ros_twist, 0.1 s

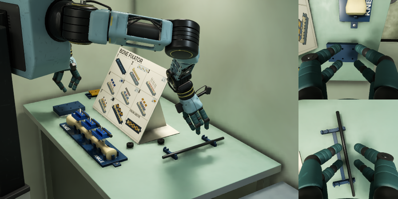R 526 -320 100, 31 -21 -93, -46 -89 5, 21, tips 18 -19 131, 19 19 131, -19 19 131, -19 -19 131. L 422 278 140, 0 0 -100, -95 30 0, 24, tips 19 20 131, 19 -20 131, -19 -19 131, -19 20 131. Base. Camera -709 -1137 795, 71 60 -37, 65 -76 0

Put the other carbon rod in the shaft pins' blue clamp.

right_twist: {linear: {x: 0.101, y: -0.022, z: -0.073}, angular: {x: 0.11, y: 0.02, z: 0.35}}
right_gripper: {position: 0.021}
right_thumb: {thumb_x: 0.000, thumb_y: 0.000, thumb_z: 0.000}
right_index: {index_x: 0.000, index_y: 0.000, index_z: 0.000}
right_middle: {middle_x: 0.000, middle_y: 0.000, middle_z: 0.000}
right_ring: {ring_x: 0.000, ring_y: 0.000, ring_z: 0.000}
left_twist: {linear: {x: 0.003, y: -0.002, z: -0.001}, angular: {x: 0.00, y: 0.00, z: 0.00}}
left_gripper: {position: 0.025}
left_thumb: {thumb_x: 0.000, thumb_y: 0.000, thumb_z: 0.000}
left_index: {index_x: 0.000, index_y: 0.000, index_z: 0.000}
left_middle: {middle_x: 0.000, middle_y: 0.000, middle_z: 0.000}
left_ring: {ring_x: 0.000, ring_y: 0.000, ring_z: 0.000}
cmd_vel: {linear: {x: 0.000, y: 0.000}, angular: {z: 0.00}}
